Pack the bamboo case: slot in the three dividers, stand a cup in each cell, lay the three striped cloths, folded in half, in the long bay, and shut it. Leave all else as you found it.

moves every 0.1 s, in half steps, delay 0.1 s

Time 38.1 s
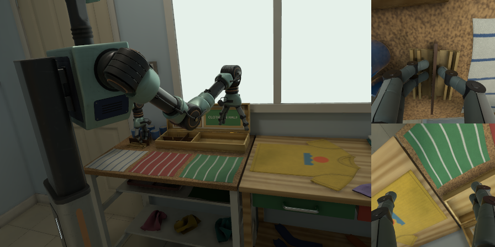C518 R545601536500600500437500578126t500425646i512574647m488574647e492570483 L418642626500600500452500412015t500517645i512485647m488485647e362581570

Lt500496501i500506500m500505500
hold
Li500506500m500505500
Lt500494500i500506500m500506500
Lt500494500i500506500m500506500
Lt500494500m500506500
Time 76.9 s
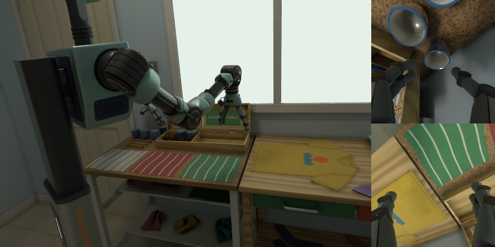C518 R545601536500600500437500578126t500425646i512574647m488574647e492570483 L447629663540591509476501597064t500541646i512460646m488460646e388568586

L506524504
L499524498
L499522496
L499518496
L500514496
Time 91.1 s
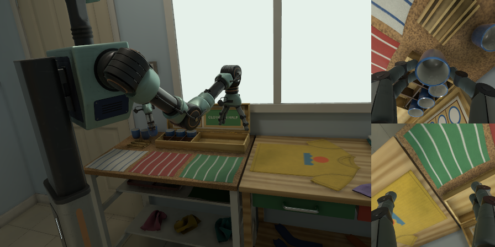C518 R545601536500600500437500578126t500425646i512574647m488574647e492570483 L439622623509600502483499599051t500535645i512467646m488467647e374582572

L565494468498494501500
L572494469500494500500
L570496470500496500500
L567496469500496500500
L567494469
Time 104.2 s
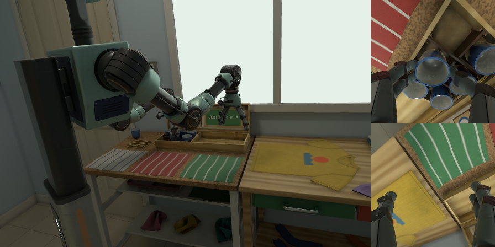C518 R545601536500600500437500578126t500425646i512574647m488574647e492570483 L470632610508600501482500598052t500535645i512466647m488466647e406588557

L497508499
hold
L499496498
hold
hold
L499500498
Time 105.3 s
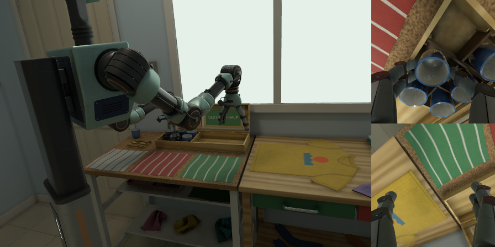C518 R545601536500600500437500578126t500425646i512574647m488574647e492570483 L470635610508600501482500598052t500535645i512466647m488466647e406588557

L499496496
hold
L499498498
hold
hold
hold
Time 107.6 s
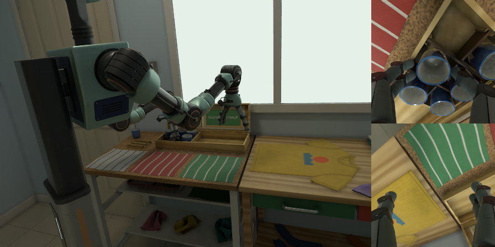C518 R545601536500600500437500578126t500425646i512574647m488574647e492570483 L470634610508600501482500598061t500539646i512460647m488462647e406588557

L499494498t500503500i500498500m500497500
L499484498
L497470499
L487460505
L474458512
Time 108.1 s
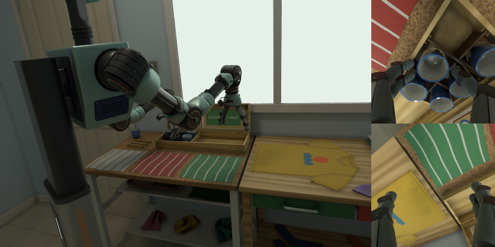C518 R545601536500600500437500578126t500425646i512574647m488574647e492570483 L469630610508600501482500598065t500542646i512459647m488460647e405587558

L455470523499498498500
L437486532499496498500
L428496537
L427498538502498499500
L428498537
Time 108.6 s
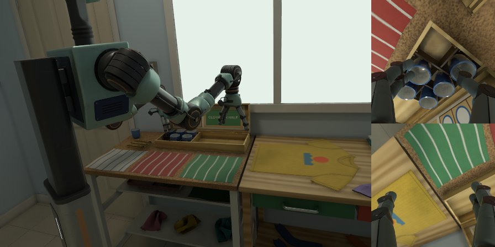C518 R545601536500600500437500578126t500425646i512574647m488574647e492570483 L455625619509600502480500598066t500542646i512459647m488459647e390586567

L428496537501498497500
L427496540
L430498541499498498500
L432498547
L438498551502498499500
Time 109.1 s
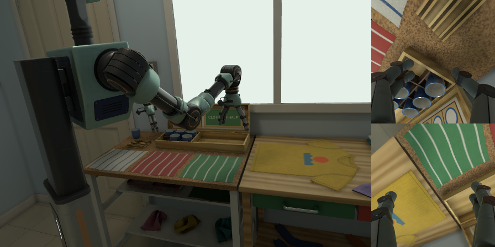C518 R545601536500600500437500578126t500425646i512574647m488574647e492570483 L435625630511599502478500598066t500542646i512459647m488459647e370578575

L442498551502496499500
L441498554
L442498556500498500500
L442498558
L442498558502498499500
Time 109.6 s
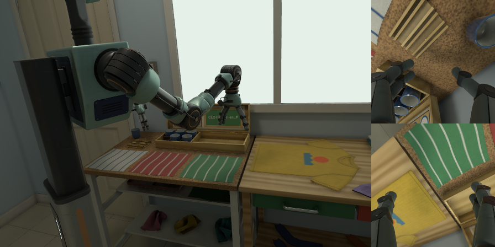C518 R545601536500600500437500578126t500425646i512574647m488574647e492570483 L419625646511599502476500597066t500542646i512459647m488459647e363570582

L442496556502496499500
L443498553
L445502552502498499500
L456512544502498499500
L469520531
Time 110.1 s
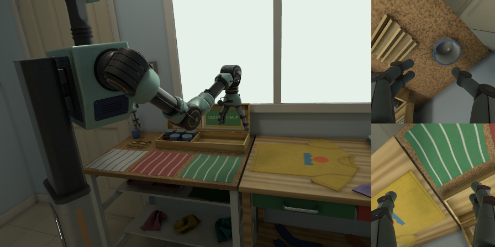C518 R545601536500600500437500578126t500425646i512574647m488574647e492570483 L404626661512599503474500596066t500542646i512459647m488459647e365563587

L483526513
L492526503
L499522496
L500520496
L499520496500498500500
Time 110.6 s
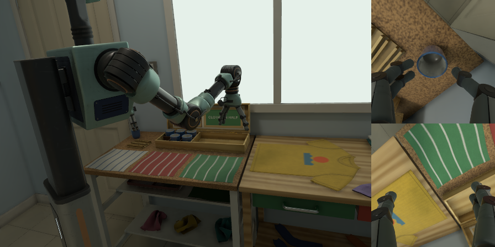C518 R545601536500600500437500578126t500425646i512574647m488574647e492570483 L401633665512599503474500596066t500542646i512459647m488459647e369564587

L499516498
L499510498
L500504496
hold
hold
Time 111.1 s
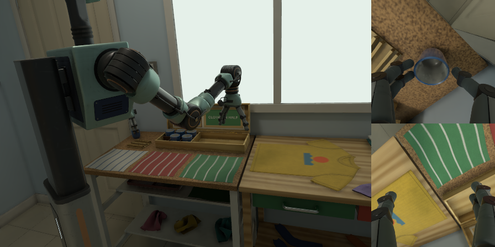C518 R545601536500600500437500578126t500425646i512574647m488574647e492570483 L401637665512599503473500596066t500542646i512459647m488459647e371565587

Lt500499500i500501500m500501500
Lt500495500i500505500m500505500
hold
Lt500495500i500505500m500505500
Lt500495500i500505500m500505500
Lt500495500i500505500m500505500
Lt500498500i500500499m500505500
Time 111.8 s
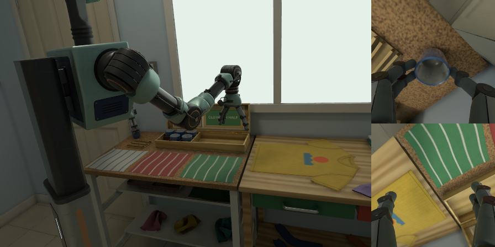C518 R545601536500600500437500578126t500425646i512574647m488574647e492570483 L401637665512599503473500596054t500536646i512464647m488466647e371565587

Lt500496499i500503499m500503499
Lt500490498i500508499m500507499
Lt500484496i500513498m500511498
Lt500484496m500512498
Lt500483496i500513497m500513497
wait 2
L502484493i500513498
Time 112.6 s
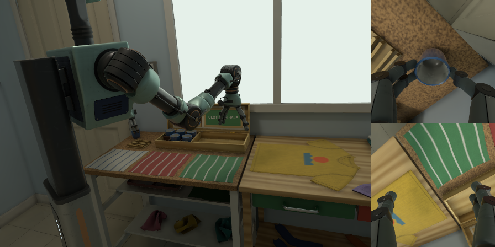C518 R545601536500600500437500578126t500425646i512574647m488574647e492570483 L401637665512599503473500596051t500534645i512465646m488467647e371565587

L505470490
L510460481
L517454470
L525452459
L533458450
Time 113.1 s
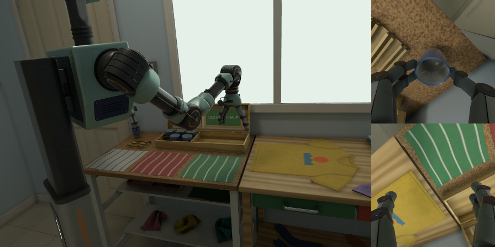C518 R545601536500600500437500578126t500425646i512574647m488574647e492570483 L404629660512599504473500596051t500534645i512465646m488467646e362565585

L537468446500502500500
L541478444
L545486443500504500500
L546490440
L545494438499504498500
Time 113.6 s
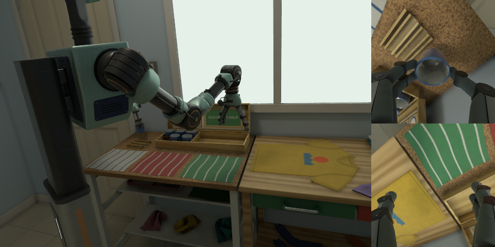C518 R545601536500600500437500578126t500425646i512574647m488574647e492570483 L415623646512599504475499597051t500534645i512465646m488467646e358568581

L546494440499506498500
L546494440
L546494440498504501500
L548494444498504501500
L554494450500504500500
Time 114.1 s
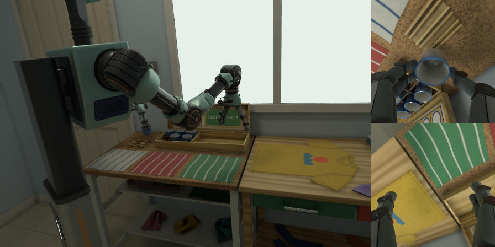C518 R545601536500600500437500578126t500425646i512574647m488574647e492570483 L428622630512599503479500598051t500534645i512465646m488467646e362576576

L559494459
L563492464499502498500
L565492468
L564496470500502500500
L556504473
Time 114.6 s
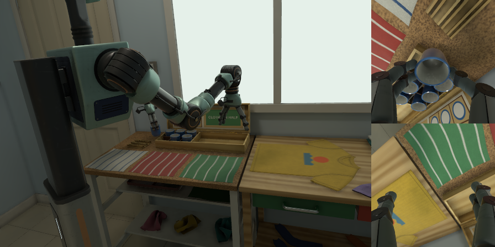C518 R545601536500600500437500578126t500425646i512574647m488574647e492570483 L445621621513599502481500598051t500534645i512465646m488467646e380584569

L541512478
L522516485
L508518493
L500522496
L499524498
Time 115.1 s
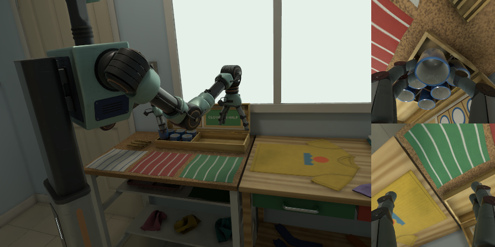C518 R545601536500600500437500578126t500425646i512574647m488574647e492570483 L453626617512599502481500598051t500534645i512465646m488467646e387587565

L499524498
L499522498
L499520496
L499514496
L499506498
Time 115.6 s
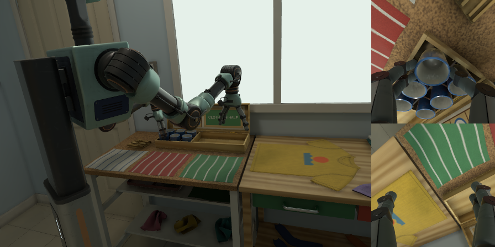C518 R545601536500600500437500578126t500425646i512574647m488574647e492570483 L453633617512599502481500598051t500534645i512465646m488467646e387588563

hold
hold
hold
L499498496
L499502496
L499504498
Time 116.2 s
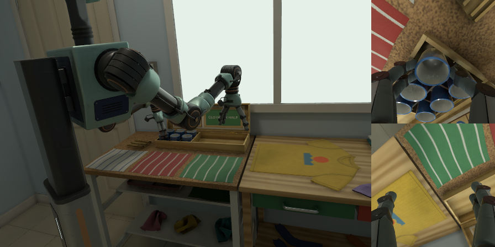C518 R545601536500600500437500578126t500425646i512574647m488574647e492570483 L453634617513599502481500598051t500534645i512465646m488467646e387589563

L499506498
L499504498
L499504498
hold
L499496496
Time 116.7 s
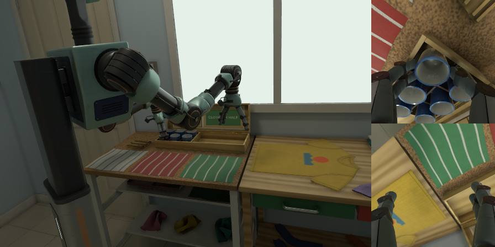C518 R545601536500600500437500578126t500425646i512574647m488574647e492570483 L453635617513599502481500598051t500534645i512465646m488467646e387589562

hold
hold
hold
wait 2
L499498498t500491498i500507499m500507499
Lt500499500i500501500m500501500
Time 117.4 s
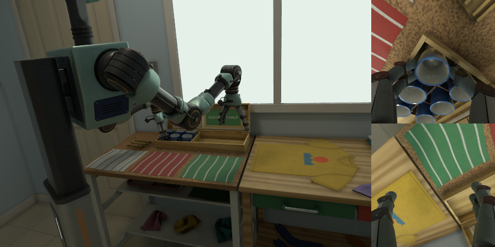C518 R545601536500600500437500578126t500425646i512574647m488574647e492570483 L453635617513599502481500598051t500534645i512465646m488467646e387589562

Lt500501500i500499500m500499500
Lt500502500i500497500m500497500
Lt500503500i500496500m500496500
Li500496500
Lt500502500i500495500
hold
Li500494500
L499496496i500494501
L499494496i500493501
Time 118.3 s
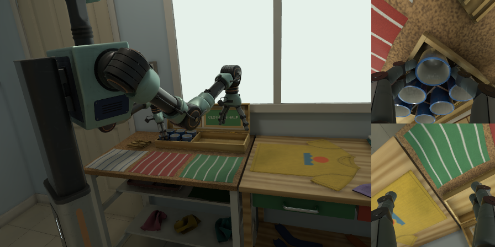C518 R545601536500600500437500578126t500425646i512574647m488574647e492570483 L453635617513599502481500598059t500539645i512464646m488462647e387589562

L499494496i500493501
L499494498i500496500
L499494498i500502500m500499500
Li500504500
hold
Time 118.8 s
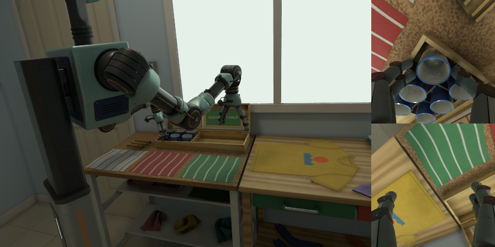C518 R545601536500600500437500578126t500425646i512574647m488574647e492570483 L453634617513599502481500598062t500539645i512458647m488462647e387589563

hold
R499494496 L499494498
R499482496e503482501 L499482498e506484500
R499464498e503464501 L499464498e506466500
R499454498e504454500 L499452498e504458500
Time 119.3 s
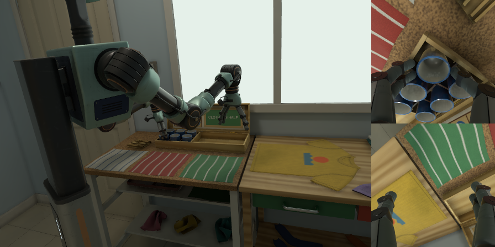C518 R545598536500600500437500578126t500425646i512574647m488574647e492566483 L453631617512599502481500598061t500539645i512461647m488462647e387585563

R499450496e505454502 L499448496e505456502
R499454496e504456500 L499454496e504458500
R499466496e502460499 L499466498e506460498
R499482496e501472497 L501480497e506472498
hold
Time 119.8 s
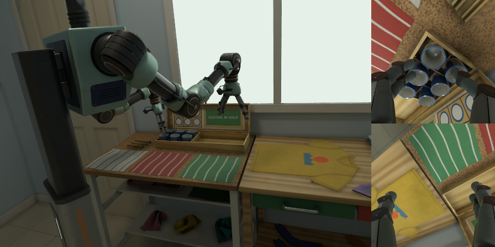C518 R545587536500600500437500577126t500425646i512574647m488574647e492556483 L453620617513599502481500598061t500539645i512461647m488462647e387575563

hold
hold
hold
R499500498500504500500t500502500i500498500m500498500 L502498499501496502500t500498500i500503499m500503500
R500506500500510500500t500511500i500489500m500489500 L506498500501488502500t500495500i500510499m500505500
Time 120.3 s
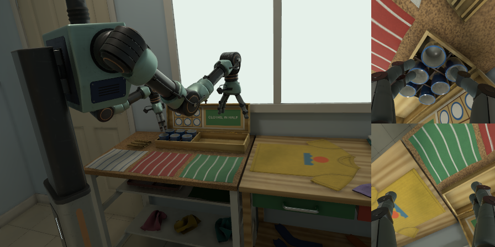C518 R545587536500600500437500578126t500425646i512574647m488574647e492556483 L453620617512599502481500598061t500539645i512461647m488462647e388575562

R503514501503516501500t500512500i500488500m500488500 L513498500499480503500i500505500
R504518500503520503500t500511500i500489500m500489500 L518500502499474503500t500495500i500505500m500505500
R504522500501522504500t500508499i500490499m500490499 L522500502499470503500t500495500i500504500m500505500
R503524501503524501500t500506500i500489500m500489500 L522500502499468503500t500499500i500501500m500501500
R501524502503524501500t500505500i500489500m500489500 L522500502499468503500t500493499i500506499m500505499
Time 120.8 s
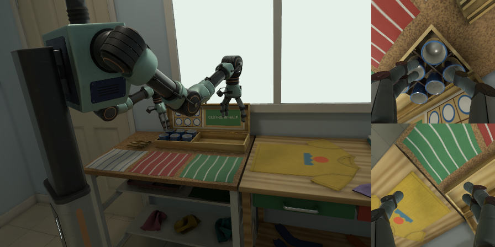C518 R546593537498600501451498587100t500440646i512558647m488558647e493556482 L457621618509600504459501591047t500533645i512469646m488468647e395574562

R501524502503524501500t500506500i500488500m500488500 L520502503499468503500t500498500i500502500m500502500
R503522501501526502500t500507500i500489500m500489500 L520500503497468503500t500493499i500505499m500506499
R503524501501526504500t500508500i500489500m500489500 L520500503497468503500t500501500i500499500m500500501
R503522503503524503500t500508500i500488500m500488500 L522502501499468503500
R503524501503524501500t500509500i500488500m500488500 L522502502500466504500i500498501m500499501
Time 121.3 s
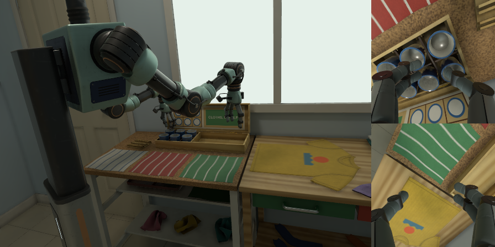C518 R547600539496600503474496596075t500449646i512541647m488541647e494557480 L463622620505600503433501575039t500528645i512472646m488472646e404572562

R503522501503524501500t500509500i500489500m500489500 L522500501499468503500
R500522500503524501500t500509500i500495500m500495500 L522500496498468501500
R497522499501524502500t500510500i500496500m500496500 L524502485496468501500
R495522498501526504500t500512500 L529502474496468501500
R493520498501524504500t500505499i500494499m500494499 L531502467496468500500
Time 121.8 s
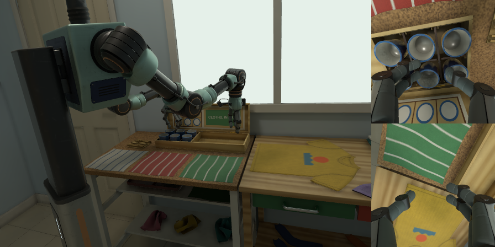C518 R547607539495600505497495600051t500463646i512530647m488530647e494558479 L470623618502600502414501551042t500530645i512470647m488471647e412569562

R492520496501524504500t500503500i500499500m500499500 L532504460496468500500
R490518497501524502500t500505499i500497499m500497499 L532504460496468500500
R490520495501524502500t500503500i500502500m500502500 L532504460495468498500
R490520495501524504500 L532504460495468498500
R492520496501526504500 L532504460496466500500
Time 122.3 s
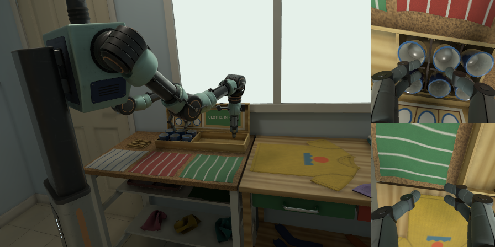C518 R545613539494600507520494598040t500470645i512527646m488527646e493560478 L479625608503600498402503522042t500530645i512470647m488471647e418569556

R492520496501524502500 L533504462496468500500
R490520495501524502500 L532504460495468498500
R490520497501524504500 L530504461495468498500
R490520497501524504500 L530504459493468498500
R490520495501524504500 L532504460496468500500
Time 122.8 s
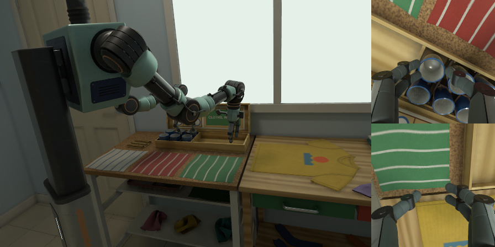C518 R543619539493599509543494590042t500470645i512529646m488529646e491563476 L488627598505600494401504491042t500530645i512470647m488471647e423568551

R490520497501526502500 L532506460496466500500
R492520496499524503500 L530504461495468498500
R490520497501524504500 L530504461495468498500
R490518497501524504500 L530504461496468500500
R490520495501524502500 L532504460496468500500
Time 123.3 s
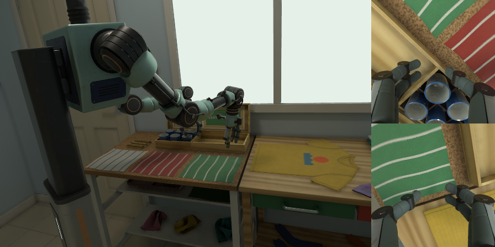C518 R541625539492599512563496578042t500470645i512529646m488529646e489565474 L498629588508599491408504460042t500530645i512470647m488471647e428567546

R492518496501522502500 L531504463495470498500
R490518497501522502500 L528504466495472498500
R493512498501518502500 L520500473496478500500
R493508498501510502500 L513500483497484499500
R497502497500504500500 L505500490
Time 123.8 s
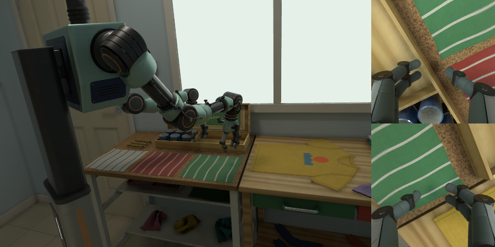C518 R539630538492599513577497564042t500470645i512529646m488529646e488566473 L505630579511599489421502439042t500530645i512470647m488471647e432566542

R497500497500502500500
hold
hold
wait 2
R499496498 L498498501
R497494497 L496498501
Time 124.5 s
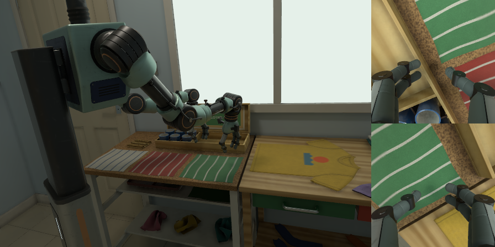C518 R539630538492599514577497563042t500470645i512529646m488529646e488567473 L506631579512599489422502437042t500530645i512470647m488471647e432566542

hold
R497498499
hold
hold
B498502503
B492507510
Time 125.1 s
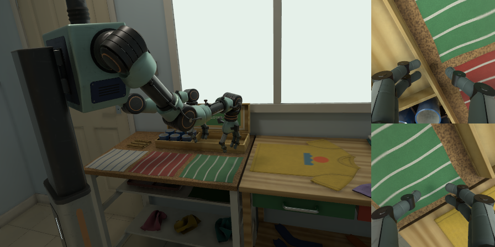C518 R539630538492599514577497564042t500470645i512529646m488529646e487567473 L505631579512599489422502437042t500530645i512470647m488471647e431566542

B483514521
B473521533
B465527543
B458532550
B453535556
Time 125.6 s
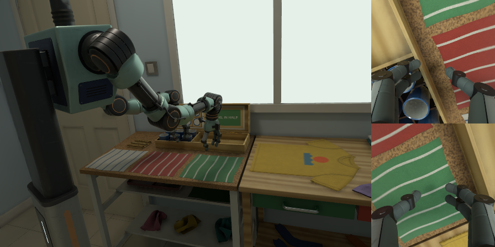C518 R508630554490599512568497573042t500470645i512529646m488529646e465567483 L469631590513599491432502427042t500530645i512470647m488471647e400567543

B450537561
B449538563
B448539564
B451536559
B454534557
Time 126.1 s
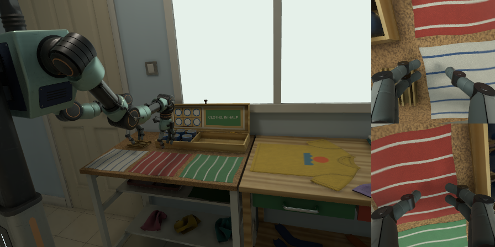C518 R449630572488599510549497587042t500470645i512529646m488529646e425567492 L403631598515599494450502413042t500530645i512470647m488471647e348566536

L503498497 B460530550
B466526542
B474520532
B483513521
B493506510
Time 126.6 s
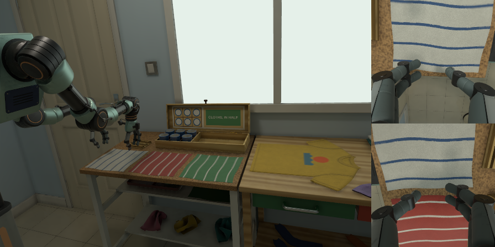C518 R412630575487599508536497593042t500470645i512529646m488529646e400566494 L363630594516599497464503407042t500530645i512470647m488471647e317566526

hold
hold
hold
hold
hold
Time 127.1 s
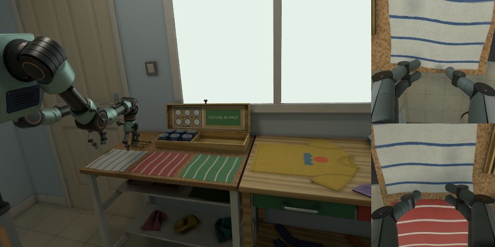C518 R412630576486599508536497593042t500470645i512529646m488529646e400567494 L363631595515599496464502407042t500530645i512470647m488471647e317566526

hold
hold
hold
R501508497499500498500 L502506499501500502500
R500516496499500496500 L503514497501500504500
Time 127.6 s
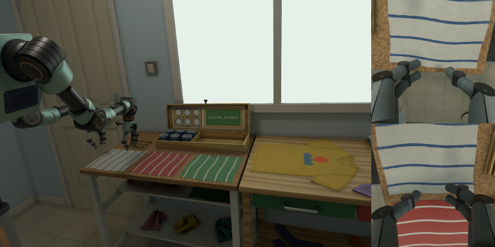C518 R412631576487599508535497593042t500470645i512529646m488529646e399567494 L363631594515599497464502407042t500530645i512470647m488471647e317566526

R498524494498500494500 L502524495503500508500
R500530494497500491500 L502530495503500509500
R500536494497500491500 L505534496505500509500
R500536496497502491500 L506534498505498509500
R499538496497502491500 L503536497503498509500
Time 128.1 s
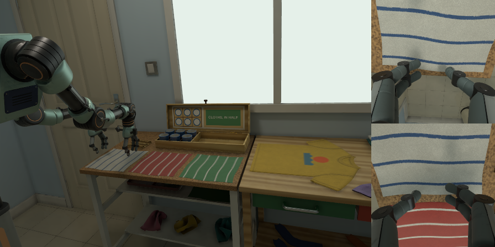C518 R412640575495600505536498593042t500470645i512529646m488529646e399565495 L364640594507600500464502407042t500530645i512470647m488471647e320563527

R499536496497500491500 L500534496503500509500
R499526498499500492500 L501526497505500507500
R499518496500500494500 L501518497504500505500
R499508496 L499508496501500504500
hold
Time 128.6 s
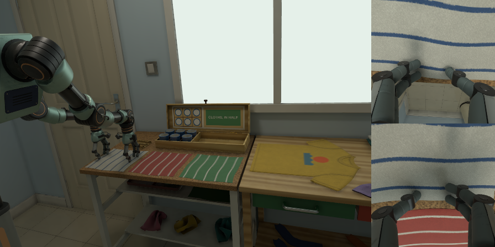C518 R412647574501600503536497593042t500470645i512529646m488529646e399562498 L364647594501600502464502407042t500530645i512470647m488471647e322558531

hold
hold
hold
L496496495
hold
hold
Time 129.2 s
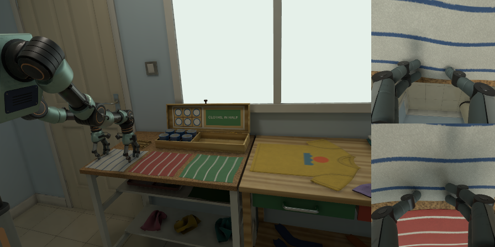C518 R412647574501600503536497593042t500470645i512529646m488529646e399562498 L364647594501600502464502407042t500530645i512470647m488471647e322559531

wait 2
R499500498 L499498496
R499502498 L499502496
R499504496 L499504496
R499506496 L497502497
R499506496 L497504497t500500501
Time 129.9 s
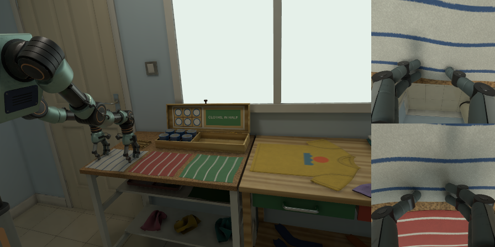C518 R412648575501600503536497593042t500470645i512529646m488529646e399561499 L364648594501600502464502407042t500530645i512471647m488471647e322557532

hold
Lm500499500
Rt500499501
hold
hold
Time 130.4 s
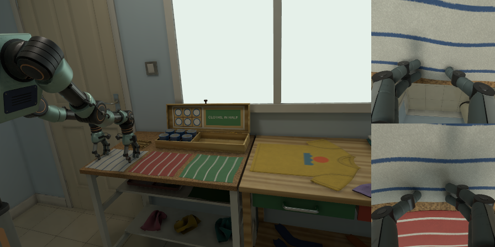C518 R412648575501600503536497593042t500470645i512529646m488529646e399561500 L364648594501600502464502407042t500530645i512471647m488471647e323556533

R499506496500500500500
R499506496497500499500 L497504497498500501500m500499500
R499506498496500500500t500499501 L497504497496500501500
R499506498496500501500 L497504497496500501500
Lm500499500
R500504494498500501500t500499500 L495502493m500498500
